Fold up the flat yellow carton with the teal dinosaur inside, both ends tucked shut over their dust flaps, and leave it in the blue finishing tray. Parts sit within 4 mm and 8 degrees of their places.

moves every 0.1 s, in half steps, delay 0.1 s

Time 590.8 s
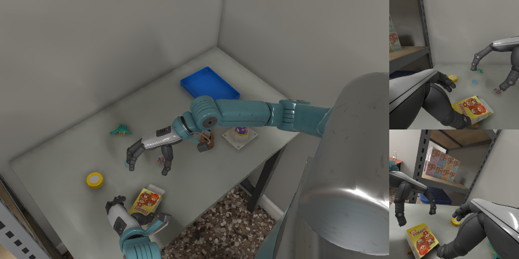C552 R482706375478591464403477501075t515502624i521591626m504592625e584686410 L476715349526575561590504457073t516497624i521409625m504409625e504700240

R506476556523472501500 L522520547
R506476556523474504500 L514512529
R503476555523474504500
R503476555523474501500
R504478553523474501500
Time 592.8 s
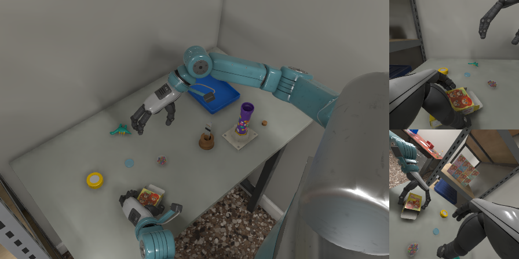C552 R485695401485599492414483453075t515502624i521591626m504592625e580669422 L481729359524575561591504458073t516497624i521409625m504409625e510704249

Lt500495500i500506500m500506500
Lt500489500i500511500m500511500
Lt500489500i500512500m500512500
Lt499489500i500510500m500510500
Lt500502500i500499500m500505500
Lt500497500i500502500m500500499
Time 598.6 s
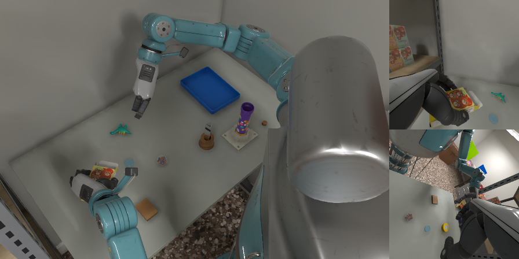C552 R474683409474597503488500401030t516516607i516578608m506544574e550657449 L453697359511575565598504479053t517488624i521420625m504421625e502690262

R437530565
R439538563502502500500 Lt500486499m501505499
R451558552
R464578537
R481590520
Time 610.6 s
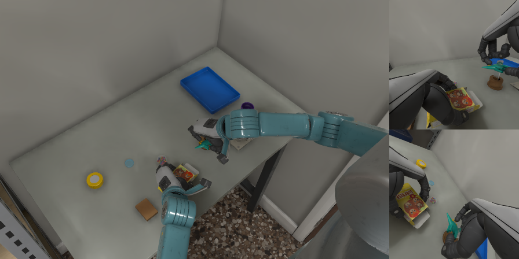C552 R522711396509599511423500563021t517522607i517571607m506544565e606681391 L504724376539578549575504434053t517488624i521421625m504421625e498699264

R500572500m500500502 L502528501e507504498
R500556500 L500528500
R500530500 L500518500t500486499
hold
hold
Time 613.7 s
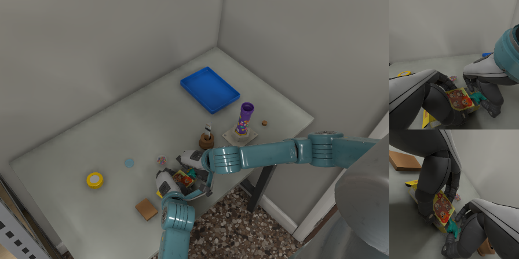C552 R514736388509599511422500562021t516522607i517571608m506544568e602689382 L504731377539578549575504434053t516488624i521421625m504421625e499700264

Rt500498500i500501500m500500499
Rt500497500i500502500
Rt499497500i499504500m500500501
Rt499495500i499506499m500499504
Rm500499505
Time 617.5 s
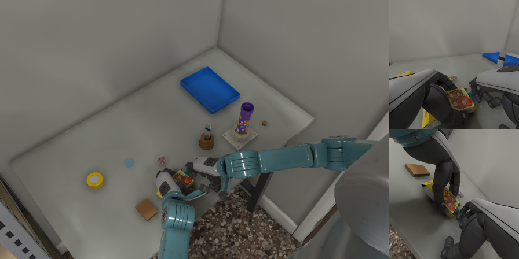C552 R521736380500600500422500562030t516516607i516578607m506544574e612693381 L504731377539578549575504435053t516488624i521421625m504421625e499700264

R489498491
R506486505
R524470521
R529448528
R527428527
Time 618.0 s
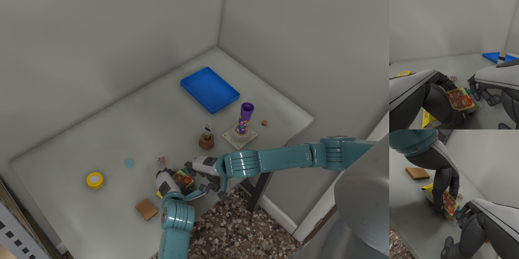C552 R522733380500600500422500562030t516516607i516578607m506544574e612692382 L504731377539578549575504434053t516488624i521421625m504421625e499700264

R520418526502498501500e513468536
R512418527503496505500e510466536
R501426531507490513500
R490434535512484520500 L500496500
R483440538514482524500 L500474500
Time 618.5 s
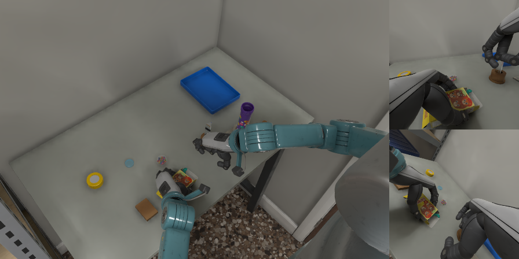C552 R526712387494600503419494559030t516516607i516578607m506544574e617685391 L504731377539578549575504434053t516488624i521421625m504421625e499700264

R480444538516482525500 L500448500
R480444538514482527500 L500430500501508498500
R481448536514482527500 L499426502500518497500
R484456533513486523500 L496436502500528497500
R489466527510490516500 L499448502500534497500
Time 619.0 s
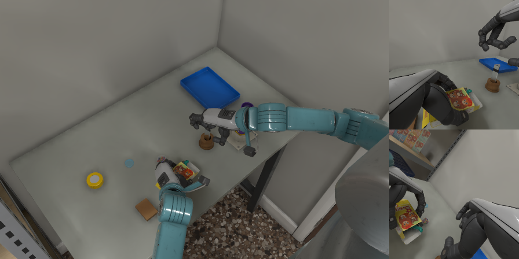C552 R520697398470594514415467542030t516516607i516578607m506544574e624680395 L504717377542578547571504430053t516488624i521421625m504421625e494697265

R493480515507494511500 L499454502501536498500
L500454503501538498500
L500454503501538498500
L498454503501536496500
L498456503501536496500
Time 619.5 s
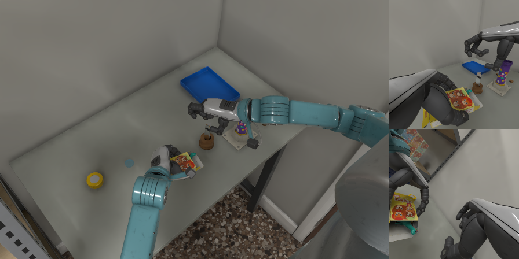C552 R518692402461591517417458536030t516516607i516578607m506544574e626678396 L504704377556577531545503411053t516488624i521421625m504421625e481685269

L502454504500538497500e476458530
L503454505501538498500
L502454504501536498500
L500454503501536498500
L503456502501536496500
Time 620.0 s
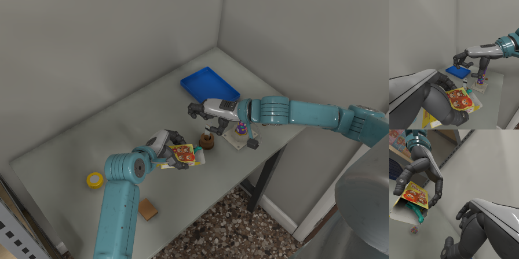C552 R518692402461591517417458536030t516516607i516578607m506544574e626678396 L505692377565575510512503401053t516488624i521421625m504421625e476675277

L503462502500532497500
L500468503501526498500
L500480503
L500494500500504500500
hold
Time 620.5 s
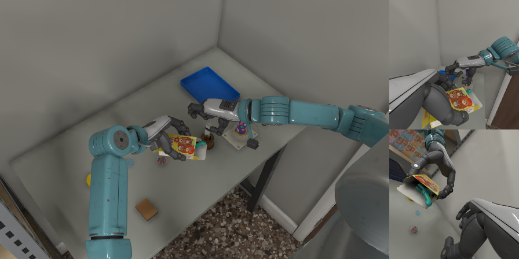C552 R518692402461591517417458536030t516516607i516578607m506544574e626678396 L505683377567574494487504401053t516488624i521421625m504421625e476668287

hold
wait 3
L500502500
hold
L500502500
hold
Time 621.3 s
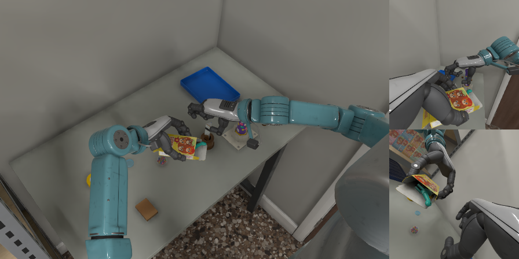C552 R518692402461591517417458536030t516516607i516578607m506544574e626678396 L505683377567574494487504401053t516488624i521421625m504421625e476668287

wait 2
Rt501498504i500503506m500500504
Rt503491512i500512515m499501521
Rt500482516i502521516m498522542
Rt497477511i504522509m498555544
Rt499482504i505513502m499554528
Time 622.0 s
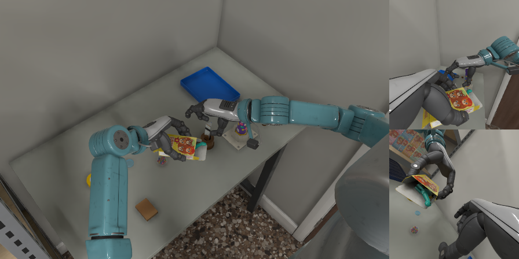C552 R518692402461591517417458536057t517503622i517597624m505553608e626678396 L505683377567574494487504401053t516488624i521421625m504421625e476668287

Rt501489500i504506500m500539509
Rt500496500m500518500
Rt499498500
hold
Rt507512502i501513494m500485500
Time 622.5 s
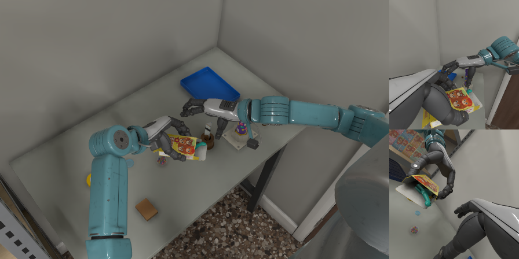C552 R518692402461591517417458536096t515488623i521606624m504605625e626678396 L505683377567574494487504401053t516488624i521421625m504421625e476668287

Rt506522503i502512494m500480501
Rt505523502i502512494m499485502
Rt502522499i501510494m499489503
Rt501515499m499489503
Rt501509499m500487501
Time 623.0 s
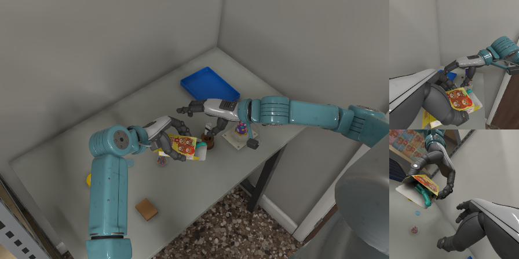C552 R518692402461591517417458536073t522516625i523623616m503585628e626678396 L505683377567574494487504401053t516488624i521421625m504421625e476668287

Rm501485499
Rm501485498
Rm501485498
Rm500487497
hold
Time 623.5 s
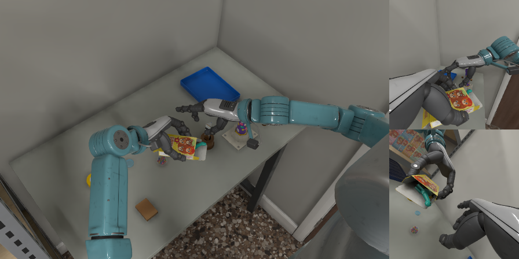C552 R518692402461591517417458536057t523521625i523625614m504562627e626678396 L505683377567574494487504401053t516488624i521421625m504421625e476668287

Rm500496499
hold
R504494498509494507500
R513484493527484524500
R523478487541476535500
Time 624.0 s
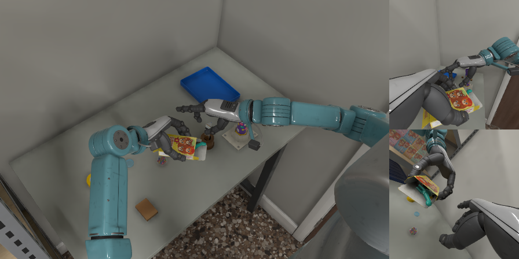C552 R518691401457588520418452531054t523521625i523625614m504556625e628679396 L505683377567574494487504401053t516488624i521421625m504421625e476668287

R526476483547474540500
R526478480550474540500
R527480478554474538500
R524484476555474536500
R521492473555476534500
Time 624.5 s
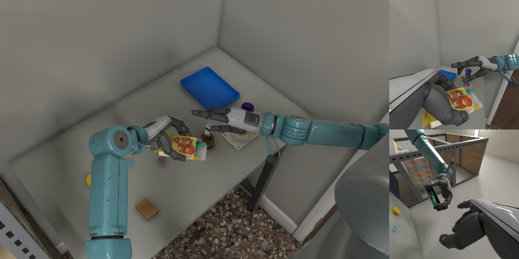C552 R524683397424553538438423483054t523521625i523625614m504556625e646685387 L505683377567574494487504401053t516488624i521421625m504421625e476668287

R516500470555476534500
R513506467555476531500
R509512463556476529500
R504518460557474528500
R500526454556470526500
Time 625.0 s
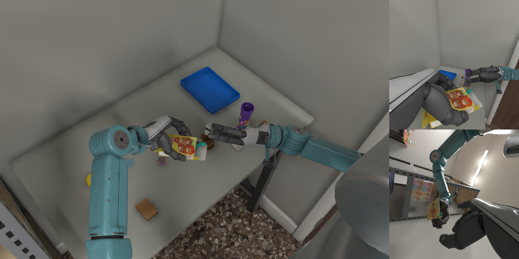C552 R527683388406508535470432434054t523521625i523625614m504556625e647699368 L505683377567574494487504401053t516488624i521421625m504421625e476668287

R500532452556468526500
R501530460545474520500
R502514478523486510500
R501502493506496502500
hold
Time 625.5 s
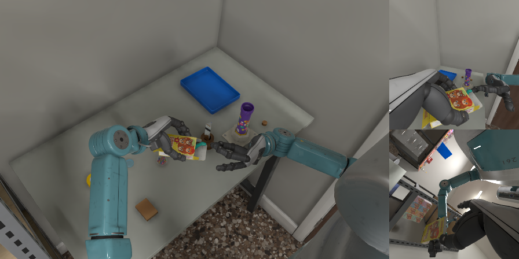C552 R527688378402482513495458409054t523521625i523625614m504556625e640702366 L505683377567574494487504401053t516488624i521421625m504421625e476668287

R500500500
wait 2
R489502507
R479502514500500497500
R476502511
R479502504501500498500
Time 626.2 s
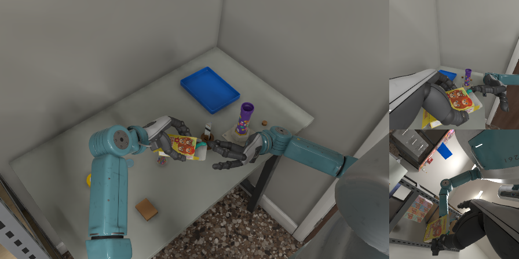C552 R524688380402484513495458410054t523521625i523625614m504556625e637702367 L505683377567574494487504401053t516488624i521421625m504421625e476668287

R482502496
R482500494
R479502494
R481502495
R483500499
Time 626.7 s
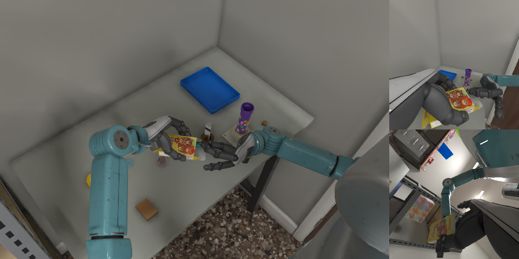C552 R519689379402484513495458409054t523521625i523625614m504556625e633702368 L505683377567574494487504401053t516488624i521421625m504421625e476668287

R482500504
R483500509
R484500510
R491500508
hold
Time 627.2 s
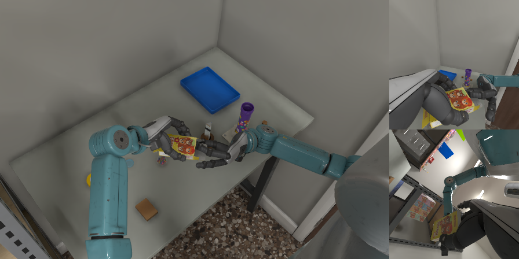C552 R514689381402484513495458409054t523521625i523625614m504556625e628702369 L505683377567574494487504401053t516488624i521421625m504421625e476668287

R506500499
R514498498
R521498493
R523498493500500497500
R525494504498500486500
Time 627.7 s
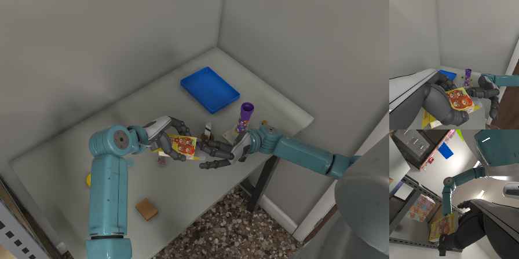C552 R518688380402484513494458409054t523521625i523625614m504556625e630702369 L505683377567574494487504401053t516488624i521421625m504421625e476668287

R529490518497500472500
R530490524495498465500e553458552
R527490524495498465500e545452553
R516494515497500478500
hold
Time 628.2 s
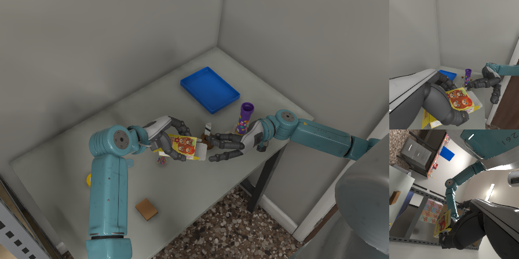C552 R525687385401510513484458411054t523521625i523625614m504556625e642693379 L505683377567574494487504401053t516488624i521421625m504421625e476668287

R500500500
hold
hold
R489498501
R476498504
R475500503500500497500
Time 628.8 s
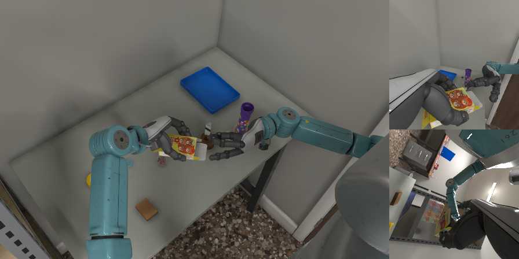C552 R524687385402511513483458411054t523521625i523625614m504556625e642692381 L505683377567574494487504401053t516488624i521421625m504421625e476668287

R479500501
R484502498500502500500
R488502493 Lt502486499
R493500489500500500500
R494498488
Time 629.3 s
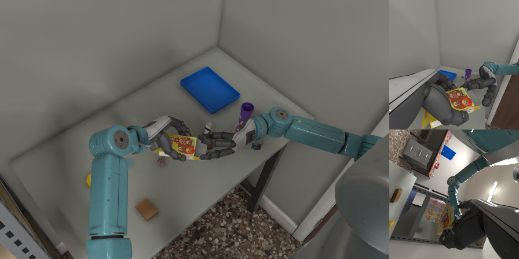C552 R519687385402512514482458411054t523521625i523625614m504556625e638692382 L505683377567574494487504401053t516488624i521421625m504421625e476668287

R498500486
R500502484
R500502484
R498500486
hold
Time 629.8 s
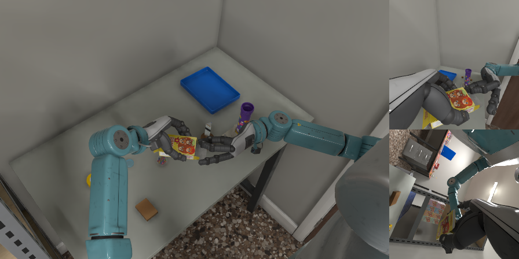C552 R518687381402512514482458411054t523521625i523625614m504556625e638693381 L505683377567574494487504401053t517488624i521421625m504421625e476668287

hold
hold
Ri499490506 Lt500486498
Ri498482509
Ri499481509
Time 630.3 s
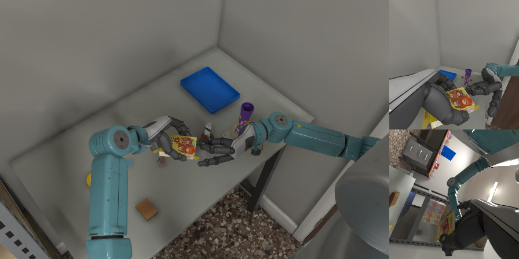C552 R518687380402512514482458411051t523521625i523620617m504556625e638693381 L505683377567574494487504401053t517488624i521421625m504421625e476668287

Ri499484506
Ri499488503
hold
Ri500493501
Ri500493500 Lt499486499
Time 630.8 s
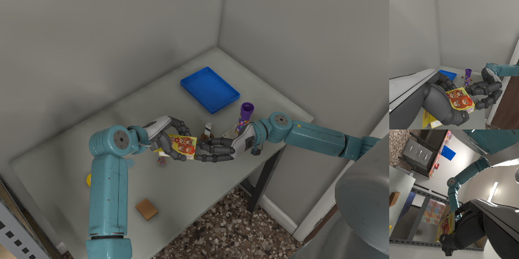C552 R518687380402512514482458411040t523522625i521598625m504556625e638693381 L505683377567574494487504401053t517488624i521421625m504421625e476668287

Ri500494500
Ri500496500
hold
hold
Rt499504500
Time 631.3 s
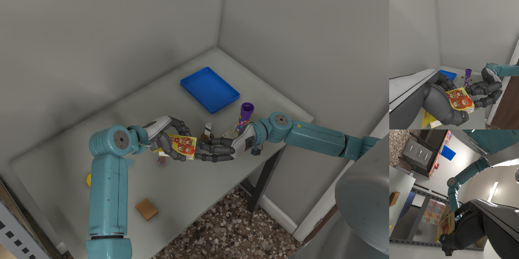C552 R518687380402512514482458411037t523522625i521591626m504556625e638693381 L505683377567574494487504401053t516488624i521421625m504421625e476668287

Rt499519499
Rt500521498
Rt500519497
hold
Rt500505499
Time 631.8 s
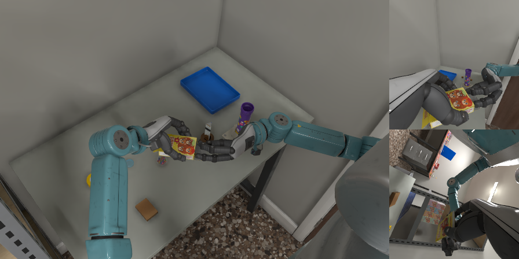C552 R518687380402512514482458411016t522543623i521591626m504556625e638693381 L505683377567574494487504401053t516488624i521421625m504421625e476668287

hold
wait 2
R498498499499500494500
R497496500499500489500
R497492500498500483500
R500490500498500480500
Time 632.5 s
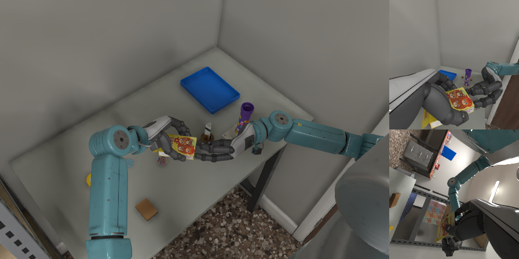C552 R518687380402516514481458411012t522546622i521591626m504556625e638691383 L505683377567574494487504401053t516488624i521421625m504421625e476668287

R500488500498500480500
R500490500498500480500
R500490500496500482500
R502490501498500486500
R501490498499500492500
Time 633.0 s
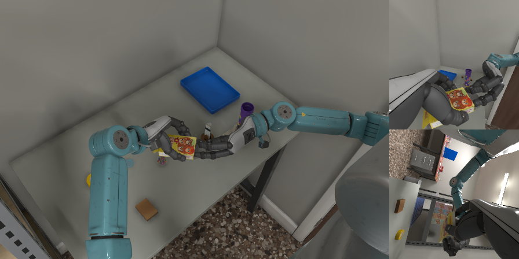C552 R518685380407534513473461412012t522546622i521591626m504556625e639679394 L505683377567574494487504401053t516488624i521421625m504421625e476668287

R501488496498500499500
R499490492499498507500
R499492489503498515500
R501494486504500527500 Lt502486498
R502496484504500534500t500501499
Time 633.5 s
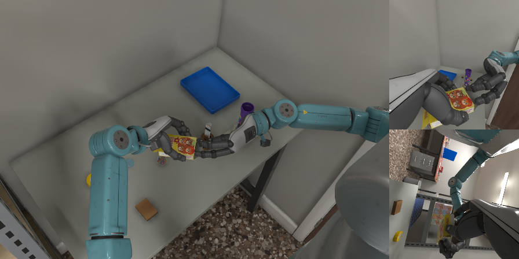C552 R518682378406532513475460412012t522546622i521591626m504556625e639679394 L505683377567574494487504401053t515488624i521421625m504421625e476668287

R502500488504500537500
R498500493506500538500
R496500499505502535500
R494500501505502529500t500500501
R494498501504500524500
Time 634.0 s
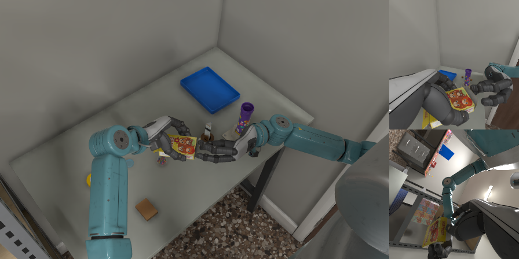C552 R518680376401500513488458410011t522547621i521591626m504556625e636696377 L505683377567574494487504401053t517488624i521421625m504421625e476668287

R493496499502500520500
R492494501502500514500
R492492501503500510500
R492494501501500506500t500499500
R489496501t500498499 Lt500486499
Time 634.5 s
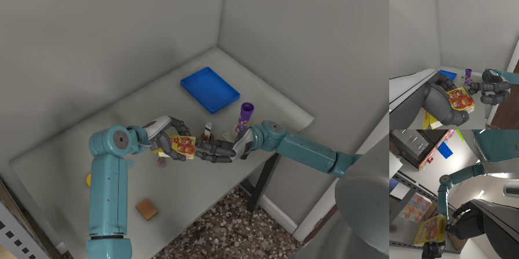C552 R516678376402483513495459409011t523547622i521591626m504556625e631701370 L505683377567574494487504401053t517488624i521421625m504421625e476668287

R489500501t500497499
R489502501t500496499
R497498500502500501500t501497500
R506494499502502504500t501499500
R513494500501502506500t501503500
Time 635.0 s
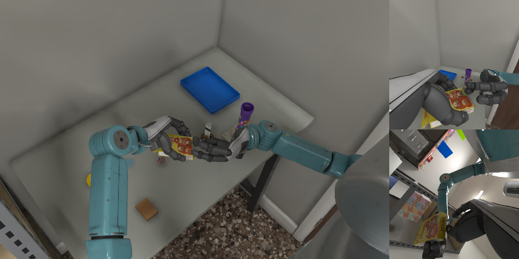C552 R514678376403482513496459409013t522545620i521591626m504556625e628701370 L505683377567574494487504401053t515488624i521421625m504421625e476668287

R515494497499500504500t500502501
R517498498499500504500
R517500498502500504500
hold
hold
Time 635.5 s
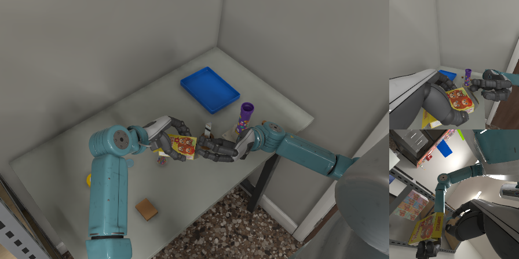C552 R518677376404477514496459409012t523546622i521591626m504556625e631702368 L505683377567574494487504401053t516488624i521421625m504421625e476668287

R500500500
hold
hold
hold
hold
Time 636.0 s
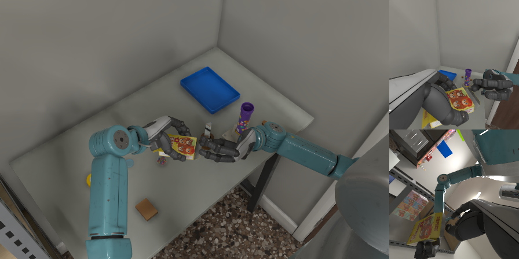C552 R518677376404477514497460409012t523546622i521591626m504556625e631702368 L505683377567574494487504401053t516488624i521421625m504421625e476668287

hold
R508504499
R512508497
R506508499
R496504502
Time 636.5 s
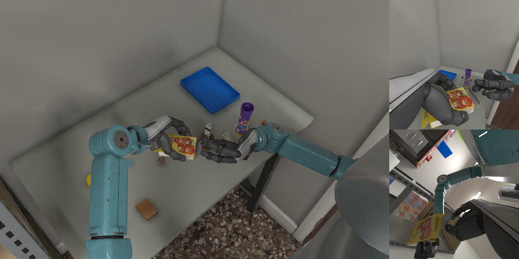C552 R520677375404477513497460409012t523546622i521591626m504556625e633702367 L505683377567574494487504401053t516488624i521421625m504421625e476668287

R492502501
R492502501
R493502502
R493502502498498499500
R493502499
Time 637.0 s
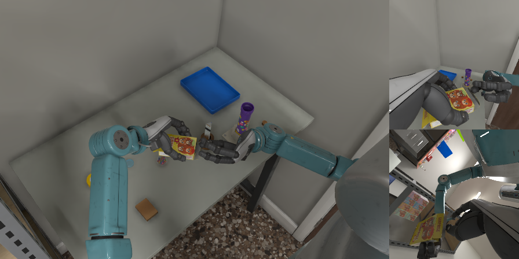C552 R518678376404477514497460409012t523546622i521591626m504556625e631703367 L505683377567574494487504401053t516488624i521421625m504421625e476668287

R493502499500500500500
R494504501
R496504502
R497502500
R497502500
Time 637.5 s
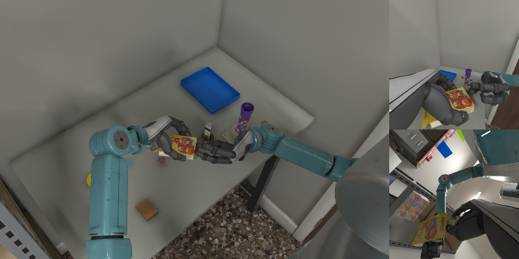C552 R516679376403477513497459409012t523546622i521591626m504556625e629703367 L505683377567574494487504401053t516488624i521421625m504421625e476668287

hold
Rt500499501
R503496500498500499500
R508490499498500496500
R515492497499500494500
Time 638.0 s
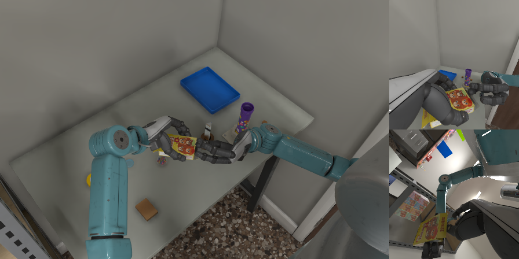C552 R516679376403478513497459409012t522546622i521591626m504556625e629703367 L505683377567574494487504401053t516488624i521421625m504421625e476668287

R520494498501500493500
R514496498499500494500
hold
hold
hold
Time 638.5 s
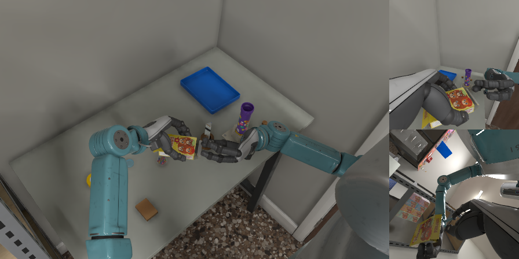C552 R520678376402483513495458409013t522545623i521591626m504556625e634701369 L505683377567574494487504401053t516488624i521421625m504421625e476668287

hold
R517510514497500478500 Lt503478497i500513499m500508499
R531522525494500457500 Lt503470494i499518497m500511498
R525530520494500462500 Lt503470494i499519497
R509532507496500476500 Lt502469493i499520496m500512497
R500532500498500486500
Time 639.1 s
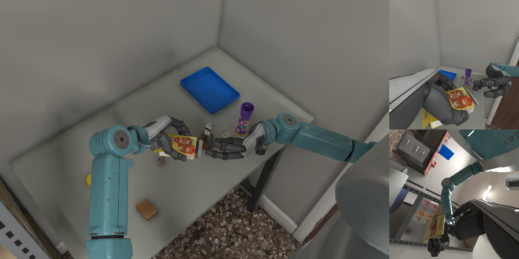C552 R524683379401504514486458410013t522546623i521591626m504556625e643694378 L505683377567574494487504401051t517487624i521421625m504421625e476668287

R498530499499500492500
R494524501499500494500
R490516500
R486508502
R488502503
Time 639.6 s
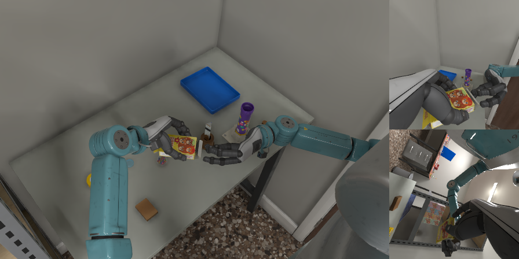C552 R523690379402512514482458411013t522546623i521591626m504556625e642693379 L505683377567574494487504401051t517487624i521421625m504421625e476668287

R490498503 Lt501470493
R492496501
R492496501
R494496501
R496494502
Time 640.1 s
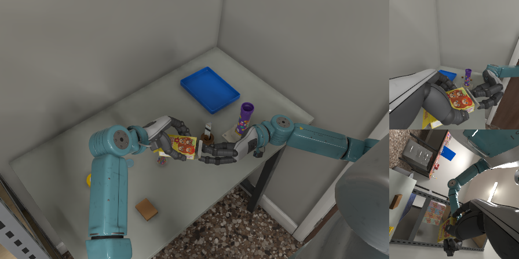C552 R520690380402512514482458411013t522546623i521591626m504556625e640694379 L505683377567574494487504401051t517487624i521421625m504421625e476668287

R496492505t500501499 Lt500470493i500520496
R496492505
R498494503
R499496502
hold
